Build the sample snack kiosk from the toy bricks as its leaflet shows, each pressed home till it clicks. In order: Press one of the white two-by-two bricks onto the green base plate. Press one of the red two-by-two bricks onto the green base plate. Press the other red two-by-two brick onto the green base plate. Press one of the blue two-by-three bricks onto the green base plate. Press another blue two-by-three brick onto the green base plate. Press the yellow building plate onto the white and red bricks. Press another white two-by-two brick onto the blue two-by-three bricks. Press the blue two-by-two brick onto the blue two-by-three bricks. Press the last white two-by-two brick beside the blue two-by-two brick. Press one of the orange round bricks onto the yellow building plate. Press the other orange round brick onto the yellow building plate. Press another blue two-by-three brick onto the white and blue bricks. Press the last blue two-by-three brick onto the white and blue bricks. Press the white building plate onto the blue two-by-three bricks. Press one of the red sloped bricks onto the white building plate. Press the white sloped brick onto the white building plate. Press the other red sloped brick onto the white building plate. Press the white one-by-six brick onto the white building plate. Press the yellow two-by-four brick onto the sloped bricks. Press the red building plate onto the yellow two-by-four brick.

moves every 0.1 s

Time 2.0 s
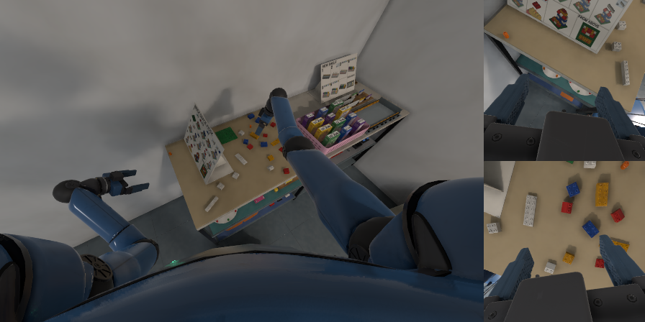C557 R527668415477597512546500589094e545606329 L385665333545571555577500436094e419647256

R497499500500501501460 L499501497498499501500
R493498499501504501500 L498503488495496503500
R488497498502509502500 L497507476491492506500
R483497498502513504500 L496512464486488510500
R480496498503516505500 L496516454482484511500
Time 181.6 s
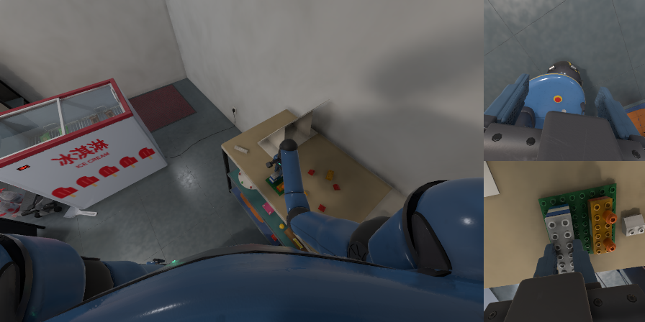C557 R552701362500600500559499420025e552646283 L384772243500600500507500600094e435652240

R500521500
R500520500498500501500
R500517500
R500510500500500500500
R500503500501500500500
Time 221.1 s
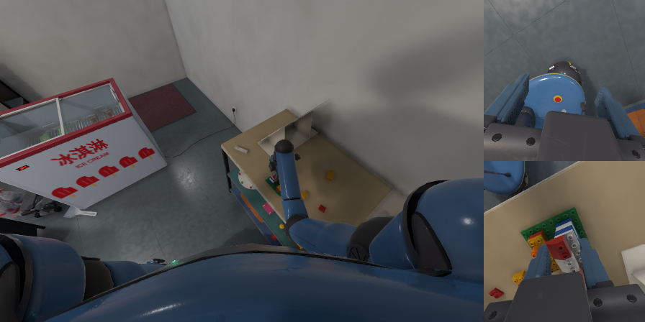C557 R544694354500600499468501595050e549648275 L384772242500600500507500600094e435652238

R492492502500531500540
R492493503500531500537
R492493504500532500500
R492493505500532500500
R491494505500531500500
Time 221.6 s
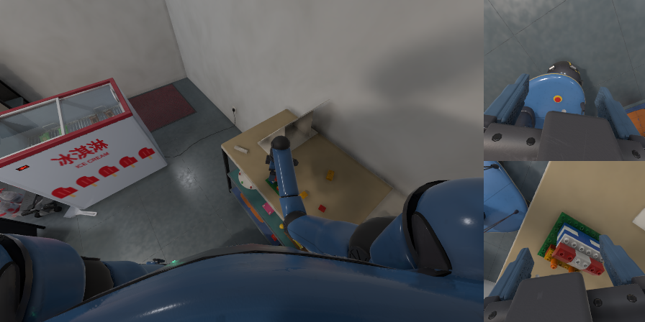C557 R540690356500600499522500598094e548647278 L384772242500600500507500600094e435652238

R491494505500531500500
R491494505500532500500
R492493505501532500500
R492494505501531500500
R491494505500531500500
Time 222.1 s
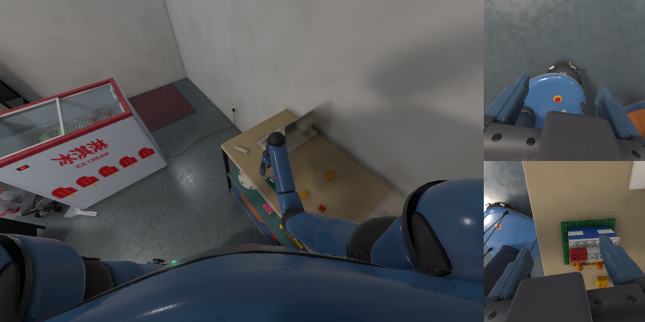C557 R535687359500600500573500568094e546646281 L384772242500600500507500600094e435652238

R491494504500531500500
R492495505500530500500
R493495505500527500500
R494496503500520500500
R496498501500513500500
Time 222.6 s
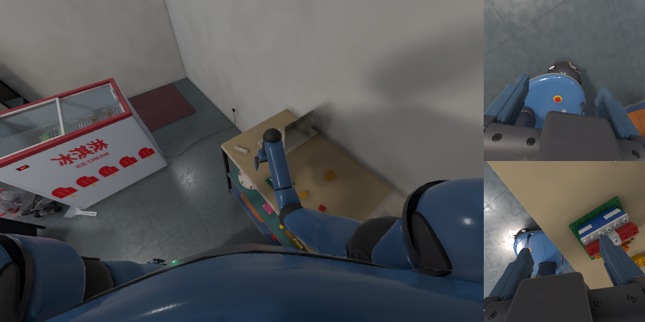C557 R531684361501600500598499521094e545645285 L384772242500600500507500600094e435652238

R499499501500507500500
R500499500
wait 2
R500500500
B504502500
B511506500
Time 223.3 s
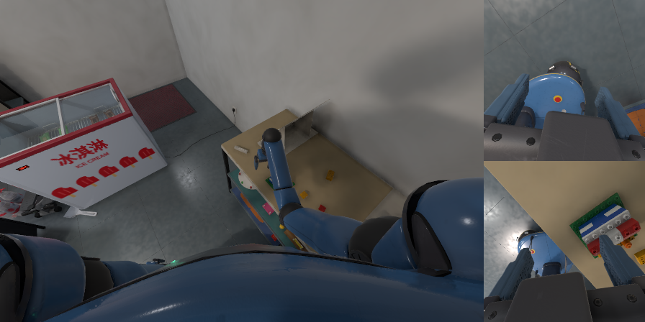C557 R530684361501600500598499518094e544645286 L384772242500600500507500600094e435652239

B519511500
B525515500
B529517500
B533519500
B535520500
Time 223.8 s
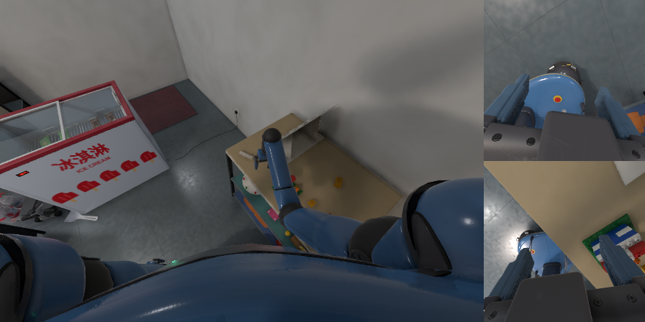C557 R531684361501600500598499518094e545645285 L384772241500600500507500600094e435651238

B534520500
B531518500
B527516500
B522513500
B515509500
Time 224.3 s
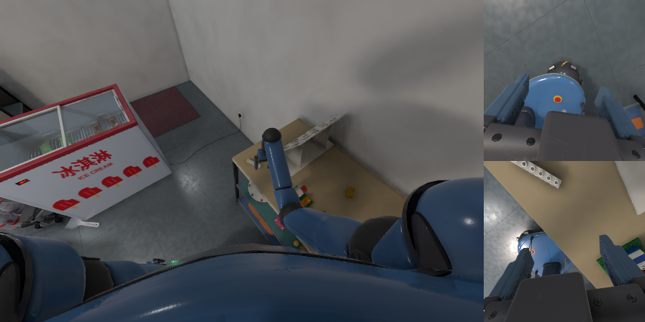C557 R531684361501600500598499518094e545645284 L384772241500600500507500600094e436651238

B508504500
hold
hold
hold
hold
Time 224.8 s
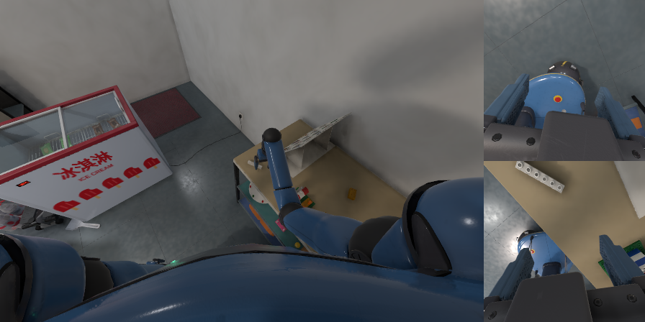C557 R530684361501600500598499518094e544645285 L384772242500600500507500600094e435652239

hold
hold
hold
hold
hold
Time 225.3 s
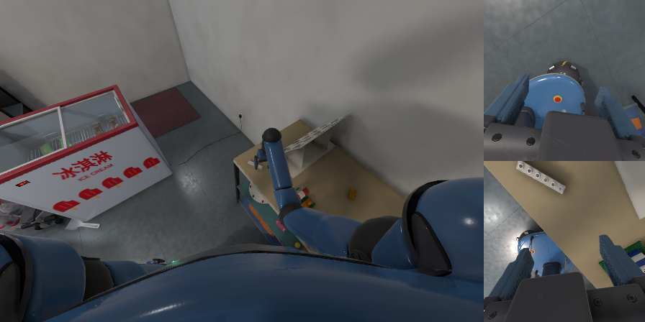C557 R531684361501600500598499518094e545645285 L384772241500600500507500600094e435651238

R500500500
R498504504500503500500
R496509509500507500500
R493515514500512500500
R492519518500516500500
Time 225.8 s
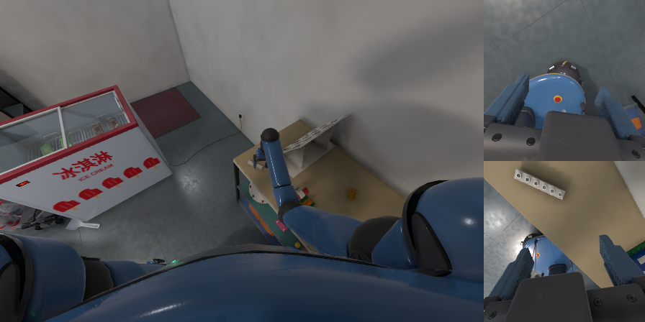C557 R529688365501600499600499507094e544643288 L384772242500600500507500600094e435652238

R491521520500518500500
R490522520501518500500
R490522521501518500500
R490521521501519501500
R491521521501519501500
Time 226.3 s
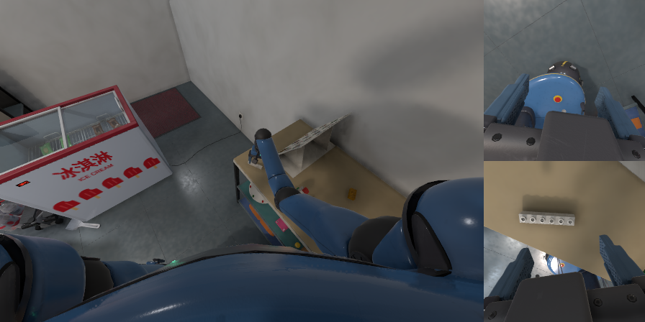C557 R524700376500600499596499473094e540637299 L384772242500600500507500600094e435652238

R491520519501517500500
R493515515501513500500
R495510510501509500500
R498505505
R499501501500501501500
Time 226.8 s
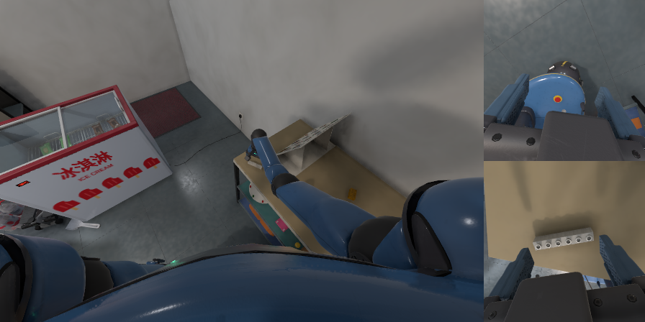C557 R521708383501600500588499453094e538630307 L384772241500600500507500600094e435652238

hold
hold
R500505500
R499510500
R499510500
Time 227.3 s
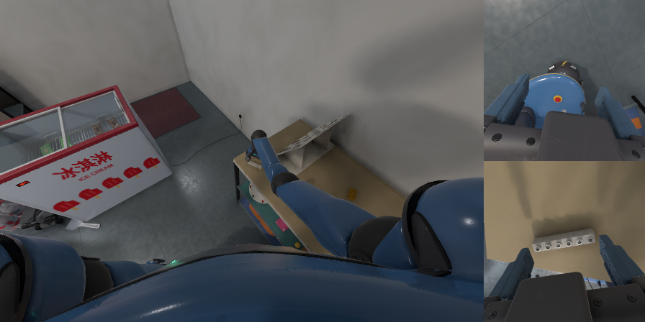C557 R520710383500600500588500453094e538629308 L384772242500600500507500600094e435652238

R500509500
R500508500
R500507500
R500504500
hold
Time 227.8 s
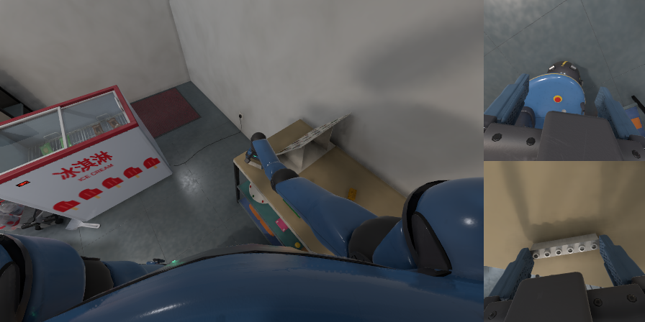C557 R520714383500600500588500453094e537627310 L384772242500600500507500600094e435652238

hold
R500500500501500500484
hold
R500500500500500500500
hold
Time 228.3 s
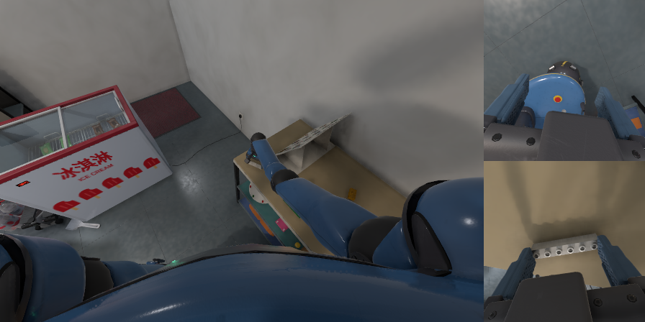C557 R520714383500600500588500453089e537628310 L384772242500600500507500600094e435652239

hold
hold
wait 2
R500490500
R501479499500499500500
R505470495501495499500
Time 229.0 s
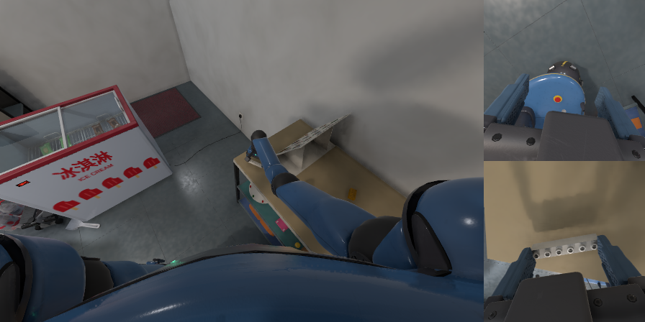C557 R520710383500600501588500453088e538630307 L384772241500600500507500600094e435651238

R511465489502490499500
R522467479501485499500
R531473470501483499500
R535480466501482499500
R536485466501481499500
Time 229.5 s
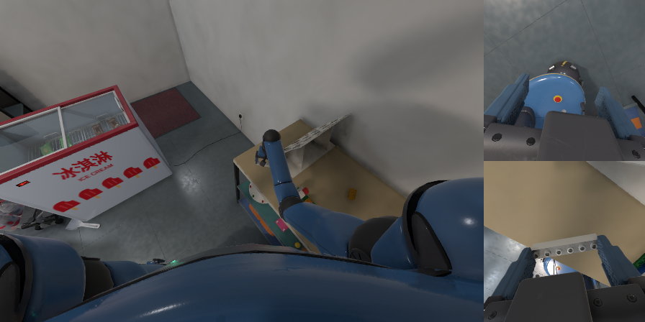C557 R533694371500600505598501478088e545642290 L384772242500600500507500600094e435652239

R535488467500481499500
R533489469500481499500
R531491470500481500500
R531492470501481500500
R532492469501481499500
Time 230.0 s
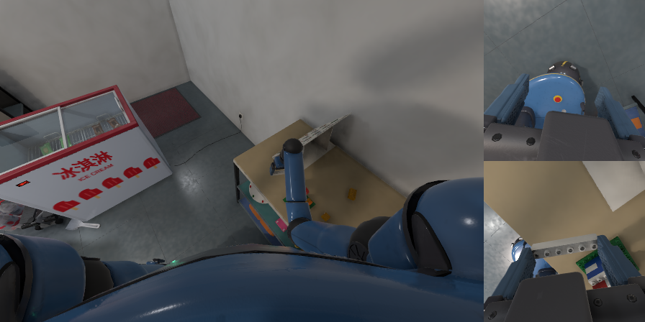C557 R552687353498600507598500518088e551649273 L384772242500600500507500600094e435652238

R533493468500481499500
R535494466499482500500
R536496465499482500500
R532501469498482499500
R526507475496484497500
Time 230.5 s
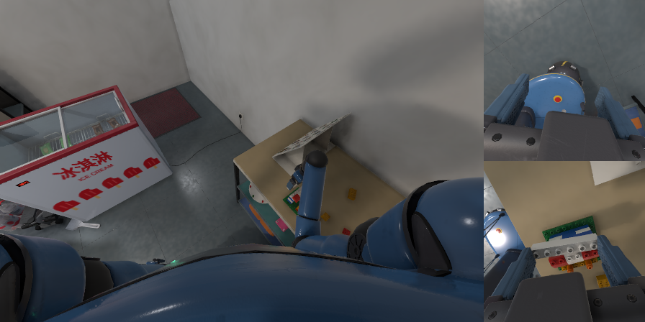C557 R570686335497600504586500550088e553651259 L384772242500600500507500600094e435652239

R516510485496488496500
R507511493496492497500
R502507498
hold
R500500500500500500500
hold
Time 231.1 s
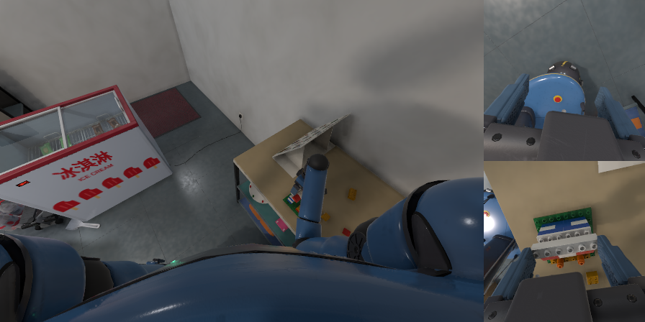C557 R573690332500600500581500559088e553652257 L384772241500600500507500600094e435652238

hold
R500502499
R500506499
R499508499
R500508500
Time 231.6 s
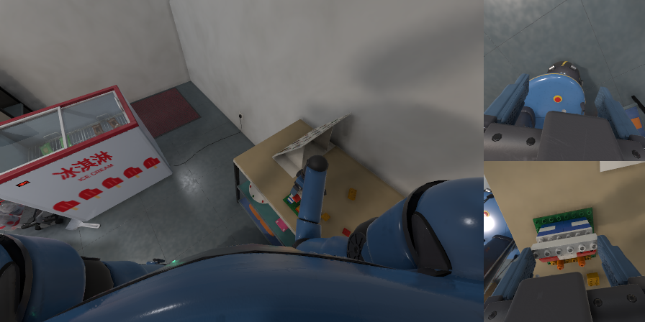C557 R573692332500600500581500559088e553652257 L384772242500600500507500600094e435652238

R500508500
R501507499
R501505498
R501503498
R500502499
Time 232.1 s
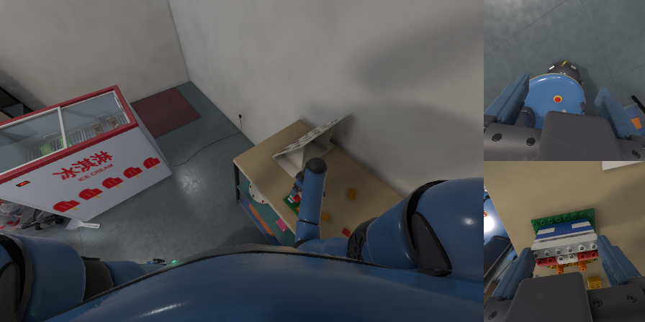C557 R573695331500600500581500559088e553652256 L384772242500600500507500600094e435652238

R500503500
R500505500
R500507500499500500500
R500510500
R501513500499500500500
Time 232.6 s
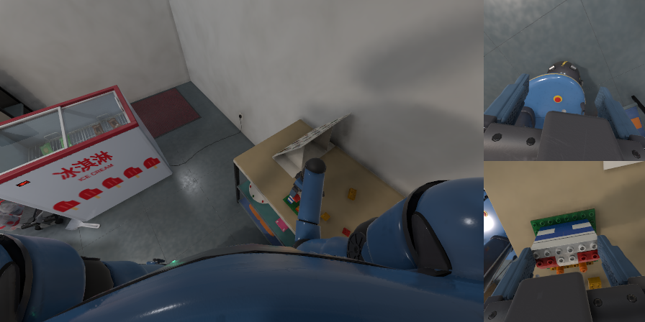C557 R573696332500600499581500559088e553652257 L384772242500600500507500600094e435652239

R501511500
hold
R501506499
R501501499500500500500
R500500499
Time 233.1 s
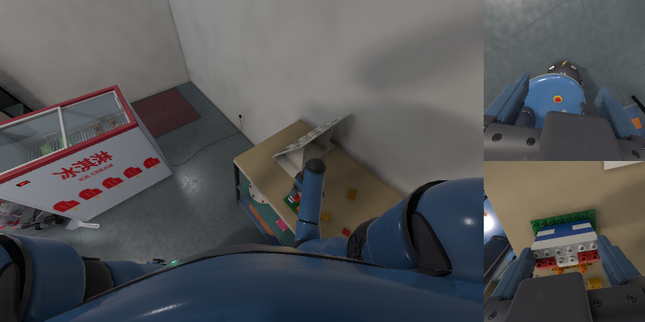C557 R573697332500600499581500559088e553652256 L384772242500600500507500600094e435652239

hold
hold
R501500499500500500514
hold
R500500500
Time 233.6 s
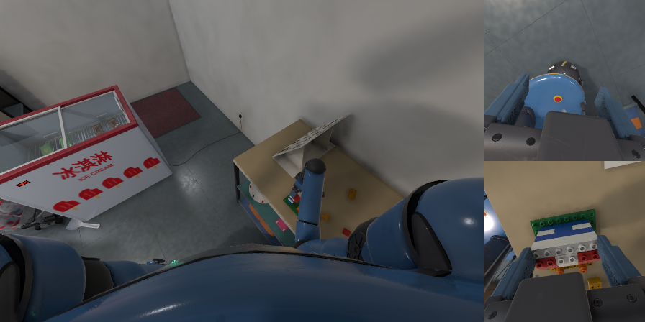C557 R573697331501600499581500559088e553652256 L384772242500600500507500600094e435652239

hold
hold
hold
R500493500
R500487500
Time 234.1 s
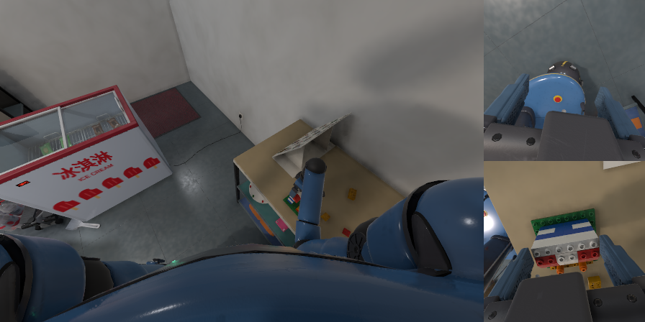C557 R573695331501600499581500559094e553652256 L384772242500600500507500600094e435652238

R501490500
hold
hold
hold
R502493500501503501460
R507485500502506501460
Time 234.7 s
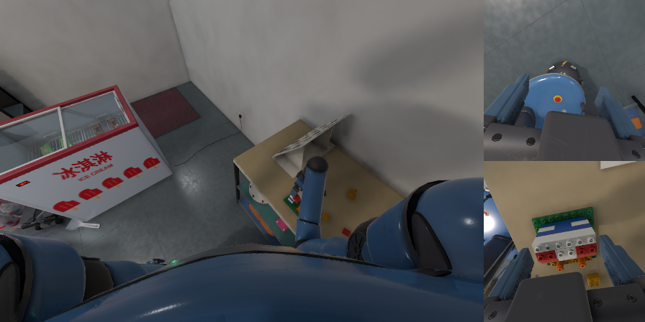C557 R574692331500600500582500557094e553652256 L384772242500600500507500600094e435652238

R519483501503510501460
R533486502502514501500
R544493502502517501500
R550500502501517500460
R551503502500517500461
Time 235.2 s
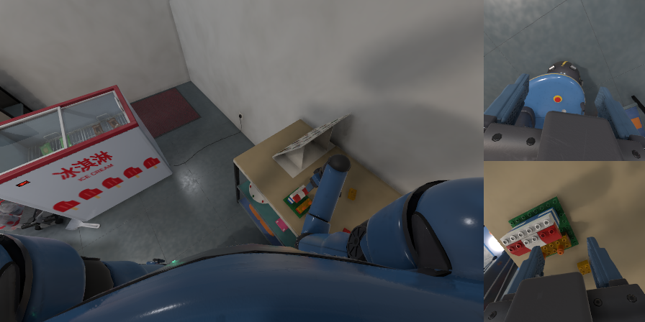C557 R592687332499600504594500534054e557651262 L384772242500600500507500600094e435652239

R550504502500518500500
R548505502499518499500
R546506501499518499500
R546507501500518499500
R546508502500518499500
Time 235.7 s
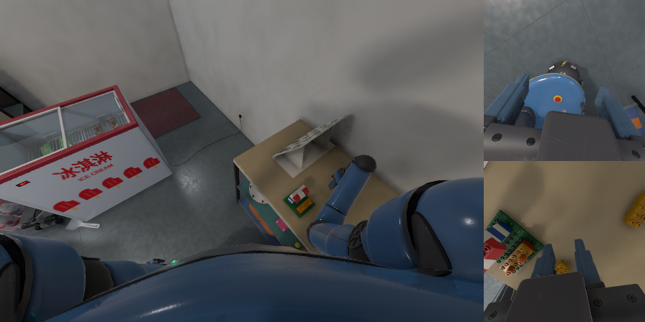C557 R619690333500600504600500500030e569648271 L384772242500600500507500600094e435652238

R547510502499518500500
R549511502499518500500
R550513502499518499500
R549516502499517499500
R544521501499516500500
